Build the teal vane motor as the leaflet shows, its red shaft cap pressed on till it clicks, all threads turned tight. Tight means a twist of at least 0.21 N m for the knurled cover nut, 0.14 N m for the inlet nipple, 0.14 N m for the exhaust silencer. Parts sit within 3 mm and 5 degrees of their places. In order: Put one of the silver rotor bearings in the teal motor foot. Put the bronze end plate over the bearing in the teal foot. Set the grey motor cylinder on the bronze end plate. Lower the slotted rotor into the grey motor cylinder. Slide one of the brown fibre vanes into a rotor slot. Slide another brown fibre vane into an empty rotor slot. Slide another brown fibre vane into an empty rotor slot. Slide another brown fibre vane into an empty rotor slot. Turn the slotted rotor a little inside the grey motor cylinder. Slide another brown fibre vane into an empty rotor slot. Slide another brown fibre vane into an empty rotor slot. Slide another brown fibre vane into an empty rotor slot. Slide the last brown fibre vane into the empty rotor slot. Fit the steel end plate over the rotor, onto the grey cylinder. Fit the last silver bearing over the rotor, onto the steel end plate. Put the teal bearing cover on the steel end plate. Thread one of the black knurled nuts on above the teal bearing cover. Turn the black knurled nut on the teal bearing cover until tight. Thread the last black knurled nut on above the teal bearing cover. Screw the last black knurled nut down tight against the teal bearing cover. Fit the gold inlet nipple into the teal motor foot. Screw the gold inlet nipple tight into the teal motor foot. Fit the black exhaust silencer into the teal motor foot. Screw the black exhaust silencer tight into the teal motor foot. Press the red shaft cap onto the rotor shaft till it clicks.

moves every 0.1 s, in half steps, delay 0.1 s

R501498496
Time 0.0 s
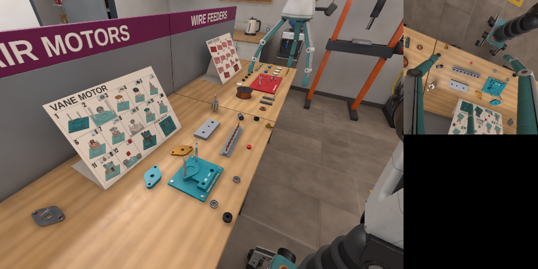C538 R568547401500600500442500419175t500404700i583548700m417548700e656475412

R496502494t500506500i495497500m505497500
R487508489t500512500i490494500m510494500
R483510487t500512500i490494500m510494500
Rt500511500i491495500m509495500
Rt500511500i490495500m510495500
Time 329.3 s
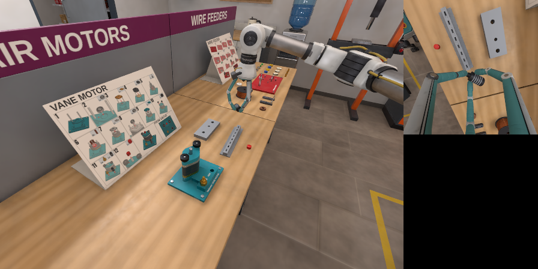C538 R547600433500600500471500596023t500484699i517508700m483508699e632544406

R431452356500452500500
R429456355500448500500
R429462355500446500500
R427466355498448499500
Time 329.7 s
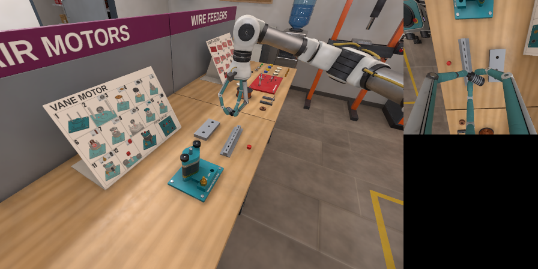C538 R536593411500600501447499585023t500484699i517508700m483508699e624541405

R428472353498450499500
R426474352498452499500
R428480351500456500500e408488471
R426484352500460500500e406476466
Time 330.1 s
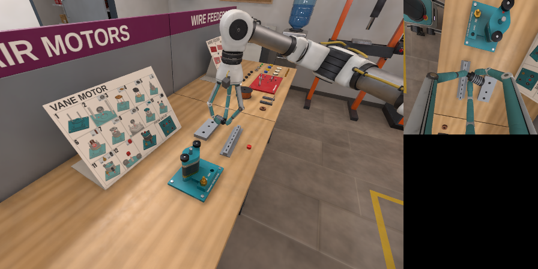C538 R524589388500600500426500567023t500484699i517508700m483508699e610540402

R429492355500466500500e412470462
R434498364498470499500
R445506385497476501500
R459516412497482501500
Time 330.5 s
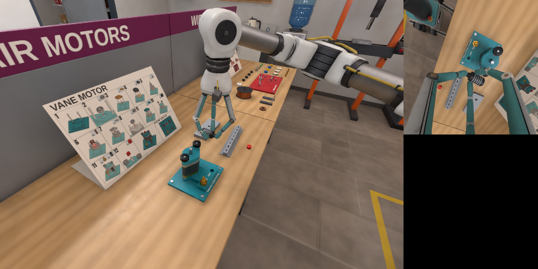C538 R513588366500600500415500552023t500484699i517508700m483508699e595536396

R476526446
R489532472
R498532489
R500530496
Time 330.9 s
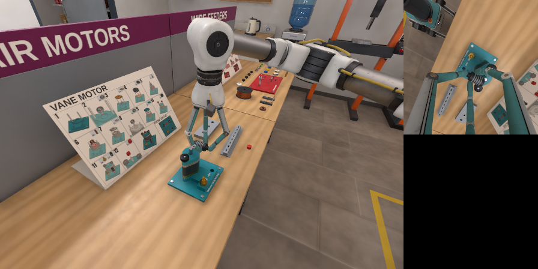C538 R508592357500600500412500547023t500484699i517508700m483508699e588537392

R501522498m505499499
hold
hold
R501498496502500501500m506499499
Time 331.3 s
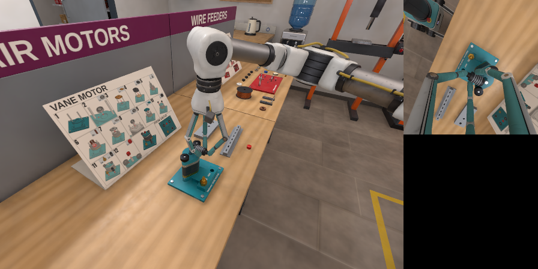C538 R508596357500600499412500547023t500484699i517508700m483508699e588539393

hold
hold
R504504495
R507512494i494499498
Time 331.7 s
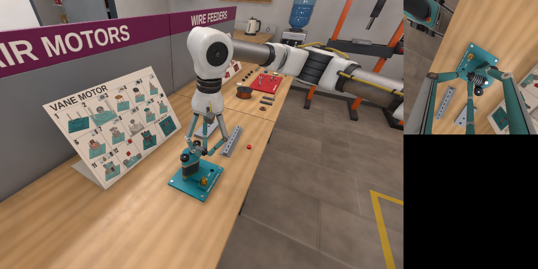C538 R508596357500600500412500547023t500484699i517508700m483508699e588539393

R509518493
R509522493
R509524493
R509526493
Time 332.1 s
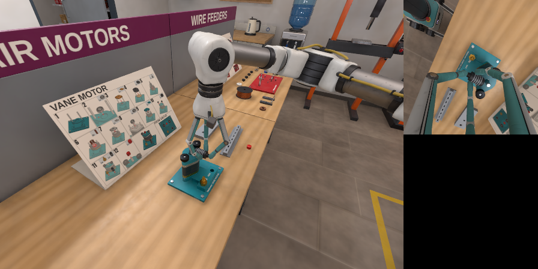C538 R509598357500600500412500547023t500484699i517508699m483508700e589541393

R507528494
R503528497i495499499
R498530499
R495528502
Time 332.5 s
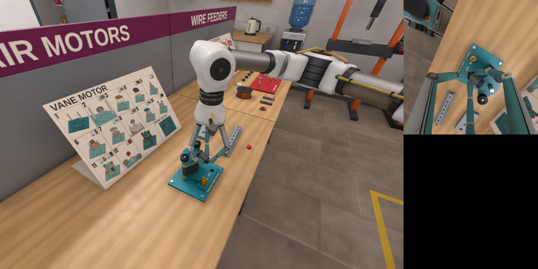C538 R510603356500600500412500547022t500485699i517508699m483508700e590543393

R490524503m505499499
R488520504
R490512503
hold
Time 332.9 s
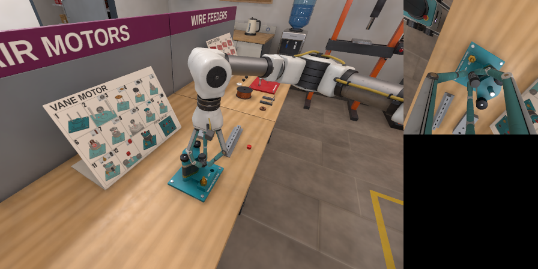C538 R509608357500600500412500547022t500485699i517508699m483508700e590545393

hold
R501498496500498500500
R514500492499496502500
R527502491500488504500
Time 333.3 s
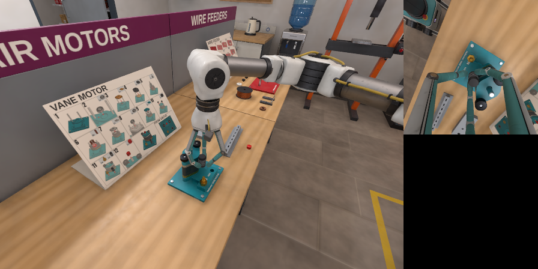C538 R508608357500600500412500547022t500485699i517508699m483507700e589545393

R540508500501466513500
R547512516502440522500
R549520527505422532500
R547524533507418533500
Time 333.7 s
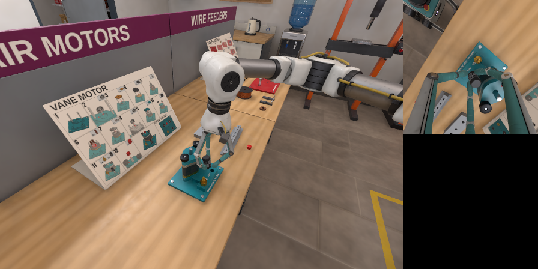C538 R513610358492600500404493529022t500485699i517508699m483507700e596546397

R539532528507434526500
R526532516506456517500
R512526507503476510500
hold
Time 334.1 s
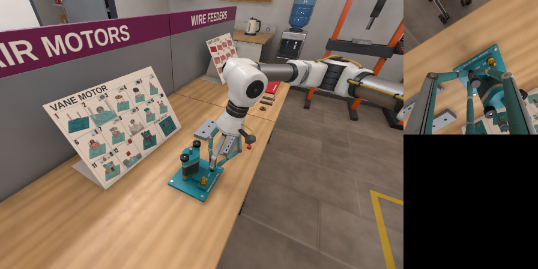C538 R518615363479598498402479494022t500485699i517508699m483507700e612549402

hold
hold
hold
R500502496
R498506495502500501500
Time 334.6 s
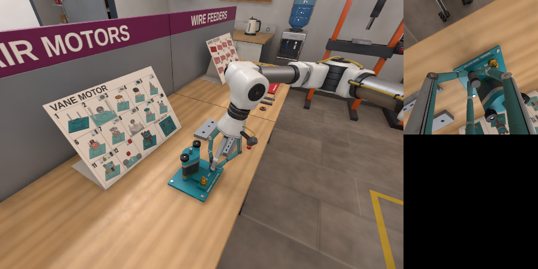C538 R518616363478597498403477491022t500485699i517508699m483507700e614550403

R497512497
R499512497
hold
hold
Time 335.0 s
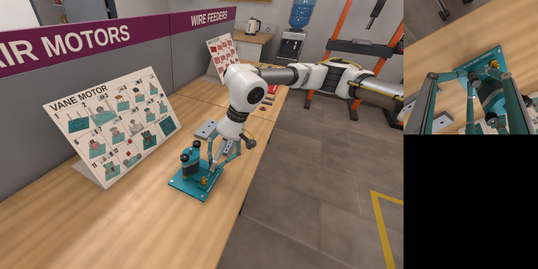C538 R518618363477597498403477491022t500485699i517507699m483507700e614551403

R501500498
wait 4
Rt500497500i497501499m502501499
Rt500493501i502504500m497504500
Rt500490501i505506500m494506500
Ri505506500m494506500
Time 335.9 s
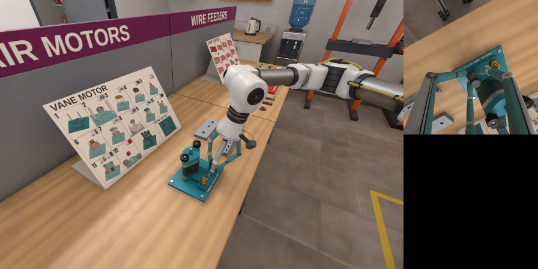C538 R518619363477597498403477491026t500481699i518508699m483508699e614551403

Rt500496500m496503500
R501496496i501500500
R500488496504500501500
R498482495506502502500
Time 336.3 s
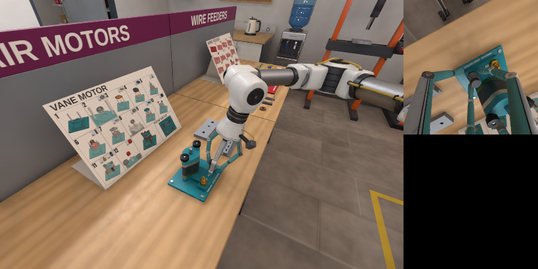C538 R518619363477597498403477491040t500474699i523513699m477514699e614551403

R496476494509502505500
R497474492509502505500t500503500i498499500m502499500
R496472494511500506500t500503499i497498499m503498499
R496472494511500506500t500507498i491495498m509495498
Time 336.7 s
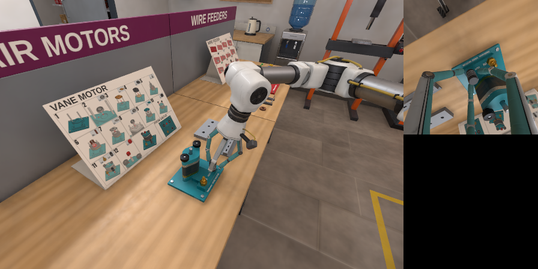C538 R517615363475597502404475491038t500475699i522512699m478513699e613550403

R498480495509496504500t500501500i500500501m500499500
R498488495506492500500t500503500i497498500m503498500
R500496496504492500500t500497501i503502501m497502501
Rt500500501i498499501m501500501
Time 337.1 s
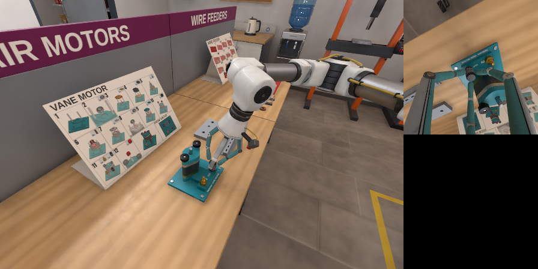C538 R516613363473596506404474487029t500479699i518510699m482510699e612548402

R501500498t500503501i497498501m503499501
R501500498500498500500
Rt500505500i496498500m504497500
R501498498t500503499i496498499m503498499
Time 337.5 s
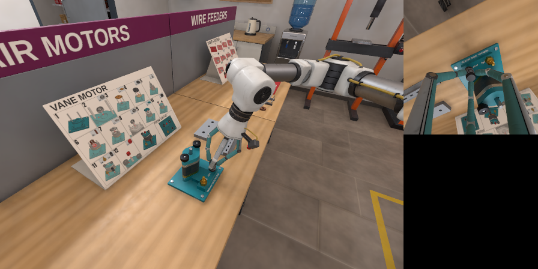C538 R516613363473596506404474486024t500481700i516509700m484510700e612548402

Rt500506498i491495497m507495497
R501498498497508501500
R501498498488548504500t500507498i491494497m508495498
R501498496474594507500m507496498e504502501
R501498496465632508500i490495497
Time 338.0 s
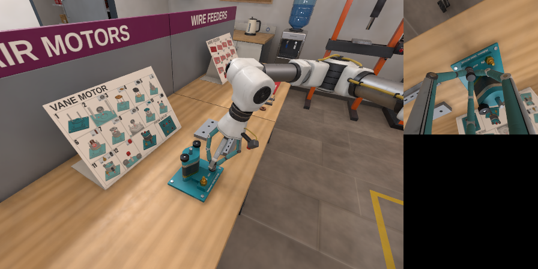C538 R516613363473596506404474491021t500482699i515508700m486509699e612549402

R501498496458650510500
R501498496457656511500
R501498496455660511500
R500496496455660511500t500507498i488495496m505494498
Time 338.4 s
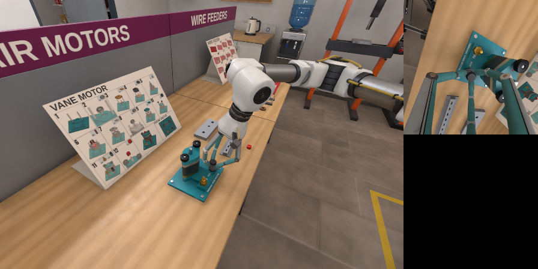C538 R516613363473596506426476563021t500482699i515508700m487509699e612550402

R499496497455660511500
R499496497455660511500e503512499
R501498496457660511500
R501498496457660511500
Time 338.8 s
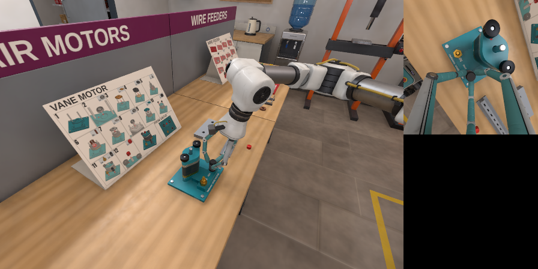C538 R516613363474596506503494600021t500483699i515507700m487509698e612552402

R500498496457658511500
R499498497455658511500i488496495m505493499
R499500497455660511500t500508498i487495495m506492498e506514500
R499500497457660511500t500509498i486494495m508491498
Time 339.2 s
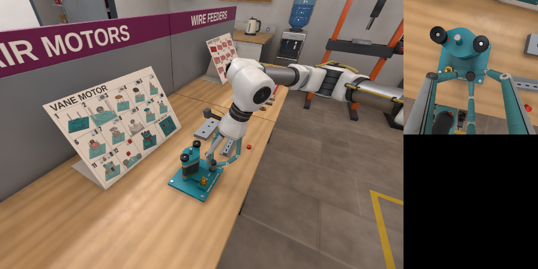C538 R516613363474596506570515570021t500483699i515507700m487509698e612554402

R500500496457660511500t500509497i487494495
R500500496457660511500
R499500497456660513500
R499498497456660513500
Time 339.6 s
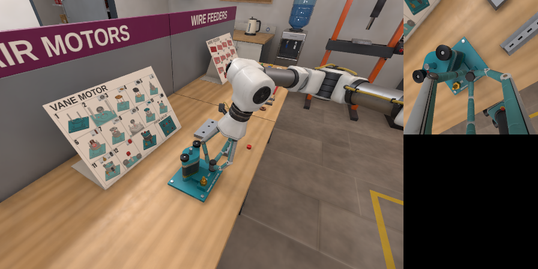C538 R517613363474596506594527477020t500482700i513507699m486509699e611556401

R499498497457660511500i488495497m509491496e506516500
R499500497455660511500
R497500497455660511500
R497500497455660511500
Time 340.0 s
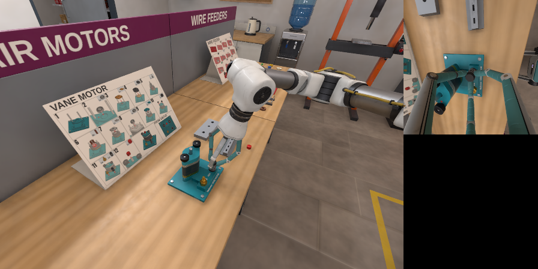C538 R517613363474596506540517410020t500483699i513508698m485509700e611559401

R498500499457660511500
R498500499457660511500
R498500499459652512500i489495497m511491495e509516499
R498500499469612509500
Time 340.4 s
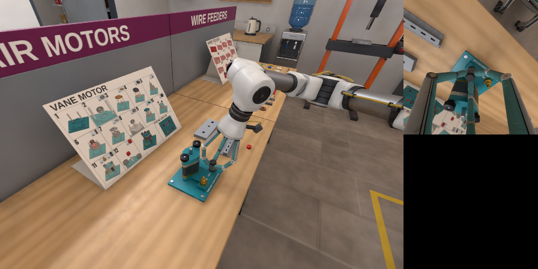C538 R517613362474596506456494410020t500484699i514508699m485509700e611562400

hold
hold
hold
hold
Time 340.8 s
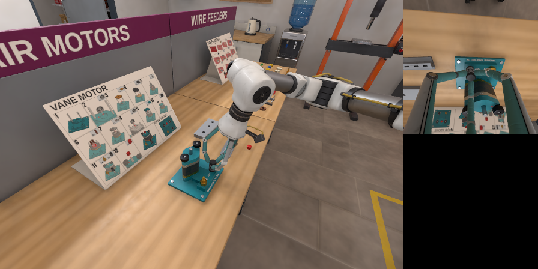C538 R516613362473596506420481443020t500484698i514508699m485509700e611564400

Rt500507499i487495496
Rt500505499i490496497m508493496
Rt500502500i497499499m503498499
R501498498502492501500t500499500i501500500m499500500
R501498498514452497500i501501500m499501500
R501498498527406495500t500499500i501501500m498501500
